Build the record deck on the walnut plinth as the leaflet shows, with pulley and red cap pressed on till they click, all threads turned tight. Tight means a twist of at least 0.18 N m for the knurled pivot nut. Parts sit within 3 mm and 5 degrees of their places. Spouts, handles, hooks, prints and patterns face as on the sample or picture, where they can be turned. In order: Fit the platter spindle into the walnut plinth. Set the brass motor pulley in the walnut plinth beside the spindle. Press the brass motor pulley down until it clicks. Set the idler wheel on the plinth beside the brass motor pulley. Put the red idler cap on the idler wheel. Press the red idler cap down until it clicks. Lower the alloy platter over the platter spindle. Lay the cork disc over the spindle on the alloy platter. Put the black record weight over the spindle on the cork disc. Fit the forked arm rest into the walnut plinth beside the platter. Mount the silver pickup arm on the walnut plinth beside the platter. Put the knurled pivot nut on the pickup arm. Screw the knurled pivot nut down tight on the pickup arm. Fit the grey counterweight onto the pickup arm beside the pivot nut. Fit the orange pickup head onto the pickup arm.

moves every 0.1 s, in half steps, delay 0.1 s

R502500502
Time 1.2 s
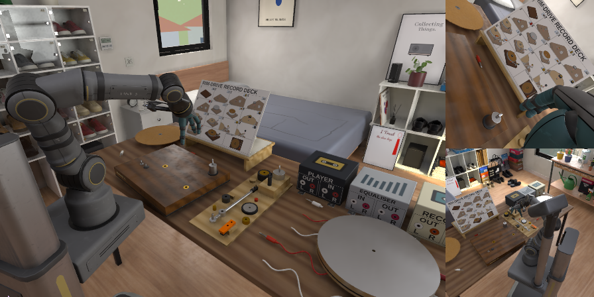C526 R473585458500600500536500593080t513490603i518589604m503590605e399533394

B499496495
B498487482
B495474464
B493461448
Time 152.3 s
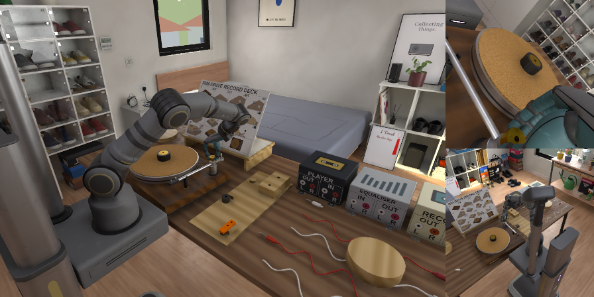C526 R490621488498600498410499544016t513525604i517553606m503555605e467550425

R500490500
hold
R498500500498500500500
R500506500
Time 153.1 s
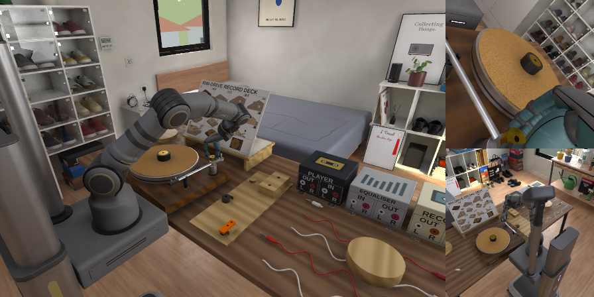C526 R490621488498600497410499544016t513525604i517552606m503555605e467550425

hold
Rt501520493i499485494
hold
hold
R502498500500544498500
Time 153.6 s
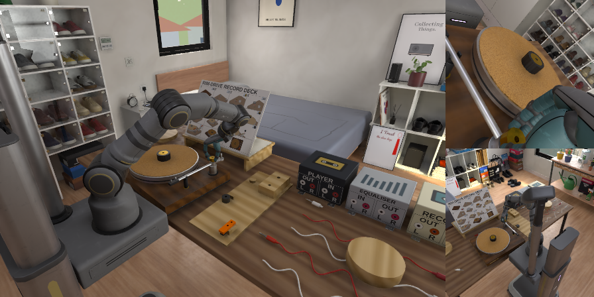C526 R490622488498600497410499544016t513525604i517553606m503555605e467550425

R500498502498590498500
R500498502497628495500
R502498502497642495500
R502500500497644495500
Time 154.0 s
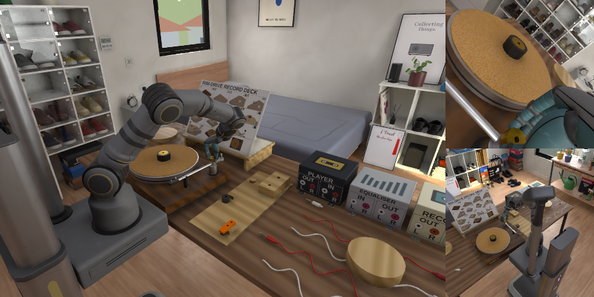C526 R489622488498600497433501574016t513525604i517553606m503555605e461544420

R504500499497644495500
R504500499497638495500
R505500497497632495500
R505500495497614495500
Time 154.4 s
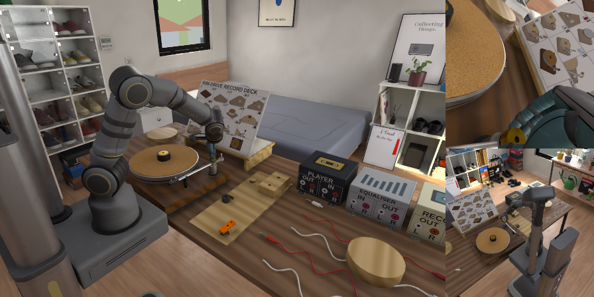C526 R489622489497600497508504600016t512525604i517553606m503555605e443533419

R505500495499592496500
R505500495498574498500
R503500494498566498500
R503500494498564500500t500518493m501492497e475498521
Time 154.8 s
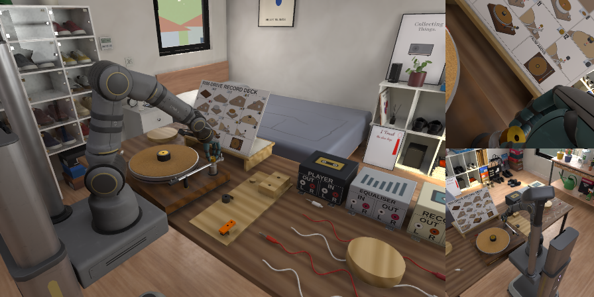C526 R489622489498600497562504579016t513526604i517554606m503556605e431530422

R503500494496570497500
R503500494496576497500
R505500493495584495500
R505500493495598495500
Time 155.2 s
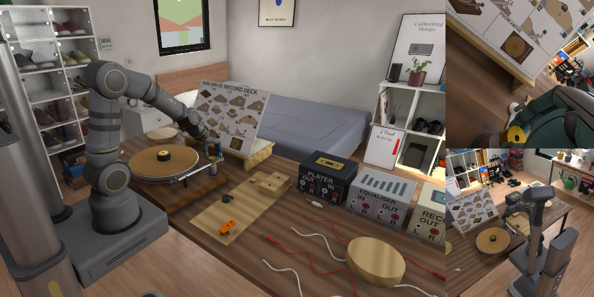C526 R489622490496600498586504550016t513526604i517554606m504556605e428530425

R505500493495616495500
R505500491493632495500
R503500490493642495500
R501500490493644495500
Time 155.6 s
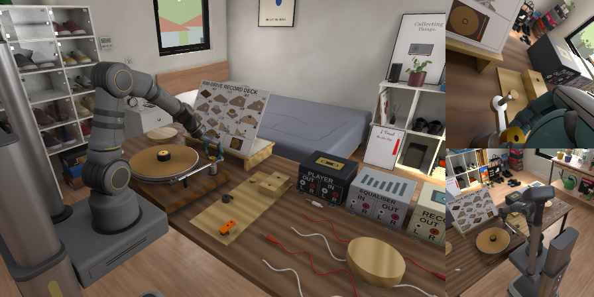C526 R490622490497600499600503491016t514525604i517554606m504555605e430532434

R499500490493644495500
R499498492492644497500
R497500492492644497500t498520493m500495498
R497500492494644497500
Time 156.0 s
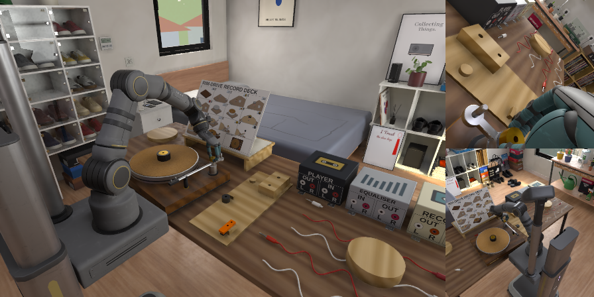C526 R491622489498600499562500421016t514524604i517552606m504554605e435540449

R495500493494642497500
R495498495494610499500
R495498495496566501500
R494498497
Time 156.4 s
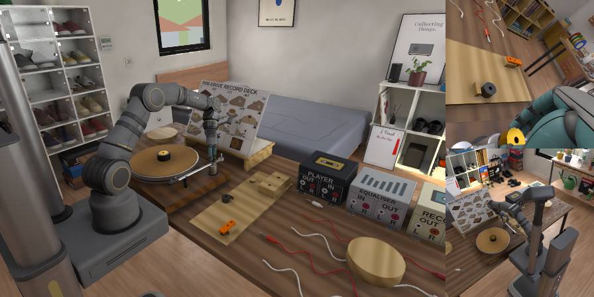C526 R491622489499600498487498401016t512524604i517552605m504554605e444552458

hold
hold
R498498498500500500500
hold
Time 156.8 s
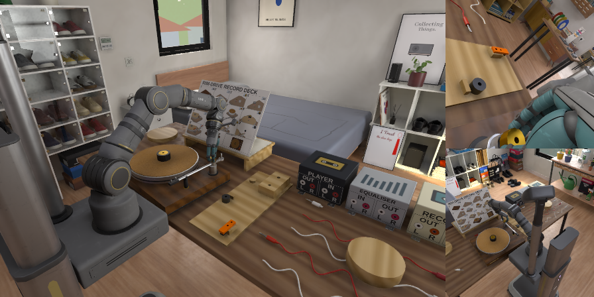C526 R491622489498600498476498403016t512524604i517552605m504554605e446554459

hold
R498498500
hold
R500498498500500500500
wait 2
Rt502521493
R500498498500500500500
hold
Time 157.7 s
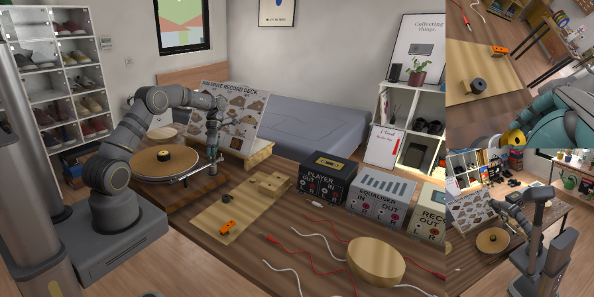C526 R491622489499600499475499403016t511524604i517552605m504554605e446554459

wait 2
R496498499498492502500t501515496i500490497m500496499
R494498499495480503500t500504499i500497499m500499499
R492500499497444506500t500499500i500501500m500501500
R494500499499406504500t499499500i500501500m500502500
R496500499501376504500t498499500i500502500m500503501
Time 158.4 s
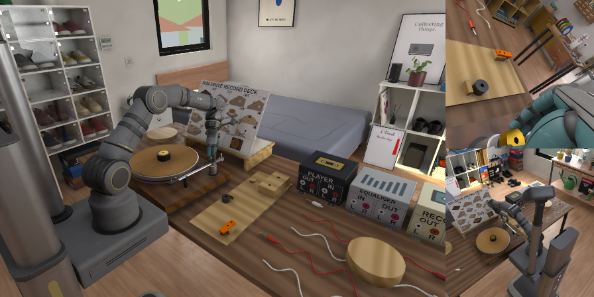C526 R491622488498600498485497401019t513522605i517553606m503555605e444553459

R496498499501364504500t498499499i500502499m500503500
R498498500501360504500t498497499i500507499m500505500
R498498500503360505500i500506500m500503500
R500498500503360505500t501499500i501505500
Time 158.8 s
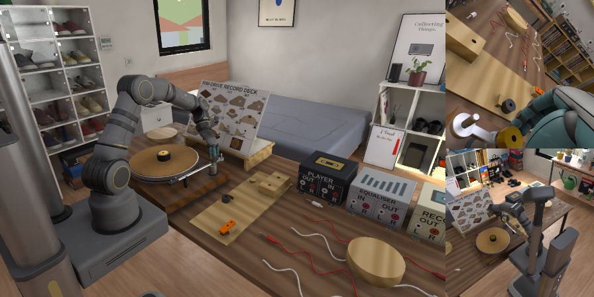C526 R490622488497600497554499416025t512519604i517556605m503558605e436542451

R498498500503362505500
R498500500504362503500i501500500
R498500500504364503500
R498500500504378503500
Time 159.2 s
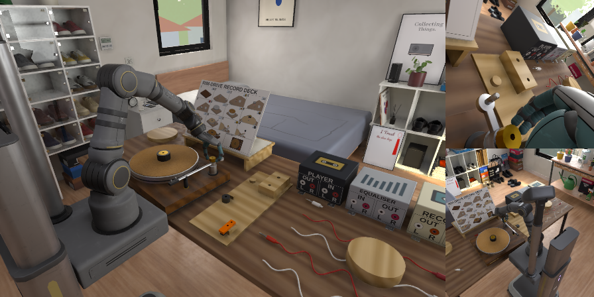C526 R490622488497600497598502480030t512518604i518560605m503560605e430533436

R498500500503394505500
R500500502503408505500
R502498502504418503500
R502498500502428500500
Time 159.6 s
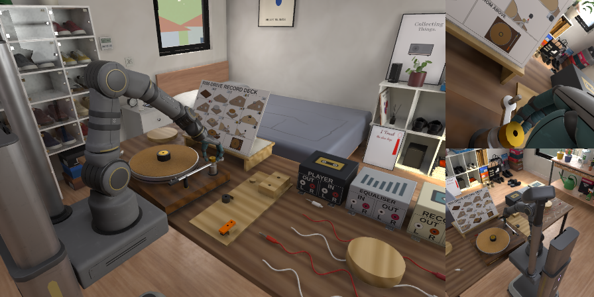C526 R489623488496600497590505544029t512518604i518560605m503560605e428530426

R502498498502434500500e519500480
R502498498502438500500
R502500498502432502500
R502498500504420503500
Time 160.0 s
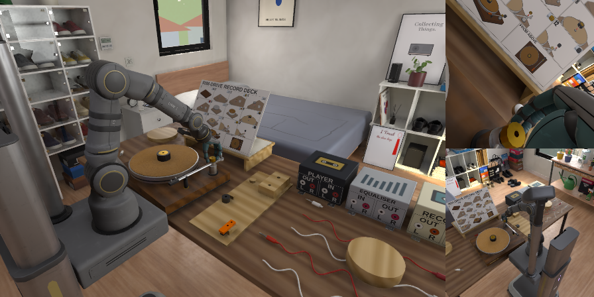C526 R489623488497600496566505575030t512518604i518561605m503560605e430529423

R502498502504408503500
R502496502506392503500
R502498502505380505500e592532491
R502498498505368505500
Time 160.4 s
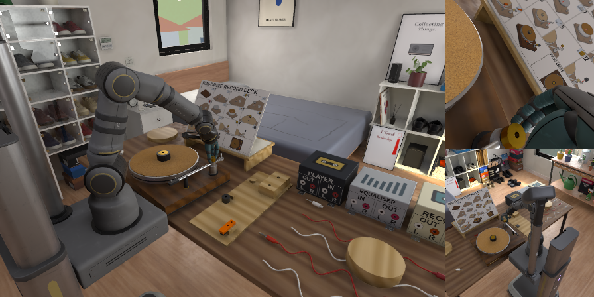C526 R489622488498600496523504597030t512518604i518560605m503560605e438531422

R504500499505364505500
R505500497503362505500
R503502496503362505500
R503500496503362505500
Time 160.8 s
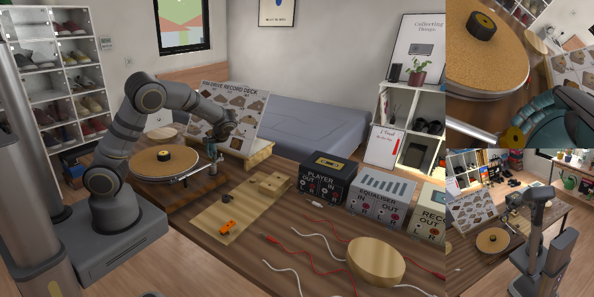C526 R490622489498600497450501586029t513518604i518560605m503560605e455539422

R502500498503362505500
R502500498501362504500
R500500500501364504500
R500500500502390502500
